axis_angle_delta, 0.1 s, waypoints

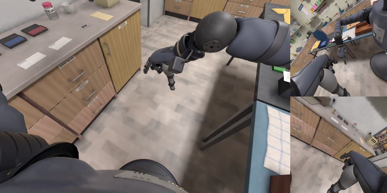R 419 61 183, 1 0 -100, 40 92 0, 72, tips 15 -12 123, 15 106 123, 6 44 75, -10 40 66, -21 39 60. L 359 260 424, 0 1 -100, -32 95 0, 70, tips 15 12 123, 16 -101 125, 6 -43 74, -10 -40 66, -21 -39 60. Base. Head 16 56. Camera 117 20 509, 54 16 -82, 28 -96 0

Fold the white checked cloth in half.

right position: 0.1 0.0 -0.1; rotation: 0.18 0.53 0.83 0.2; gripper: 7.1; thumb: 0.0 0.0 0.0; index: 0.0 -0.1 0.0; middle: 0.0 -0.1 0.1; ring: 0.0 0.0 0.0; little: 0.0 0.1 0.0
left position: 0.1 0.1 -0.1; rotation: -0.01 1.00 -0.06 0.1; gripper: 6.9; thumb: 0.0 0.0 0.0; index: 0.0 -0.4 -0.2; middle: 0.0 0.0 0.0; ring: 0.0 0.0 0.0; little: 0.1 0.0 -0.1
base: 11.5 0.0 -0.2
